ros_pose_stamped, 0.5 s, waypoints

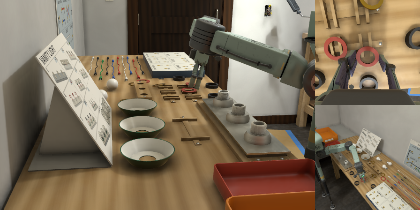R 388 -581 871, 22 -4 -97, -25 -97 -2, 60. Base. Camera 917 809 1253, -24 -92 -31, -97 25 1
pose: {position: {x: 0.3879, y: -0.5813, z: 0.8711}, orientation: {x: 0.985, y: -0.126, z: 0.114, w: 0.004}}
gripper: {position: 0.0596}
base: {forward: 0.0000, left: 0.0000, turn_left: 0.000}

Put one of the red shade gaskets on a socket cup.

pose: {position: {x: 0.3879, y: -0.5812, z: 0.8809}, orientation: {x: 0.985, y: -0.126, z: 0.114, w: 0.004}}
gripper: {position: 0.0558}
